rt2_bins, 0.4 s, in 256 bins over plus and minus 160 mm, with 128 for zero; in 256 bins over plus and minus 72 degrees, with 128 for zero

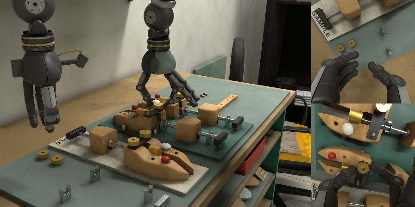R 540 12 990, 0 0 -100, -94 -33 0, 30, tips 0 -25 145, 23 102 129, 0 23 147, -23 103 129. L 597 351 1038, 0 0 -100, -88 47 0, 20, tips 0 19 145, 23 -18 147, 0 -18 147, -23 -18 147. Base. Camera 52 790 1320, 51 -79 -34, -84 -54 1

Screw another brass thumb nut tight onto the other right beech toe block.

0 128 128 126 128 128 187 195 128 128 128 128 128 128 128 128 128 128 128 128 128 128 128 128 128 128 216 128 128 128 128 128 128 128 128 128 128 128 128 128 128 128
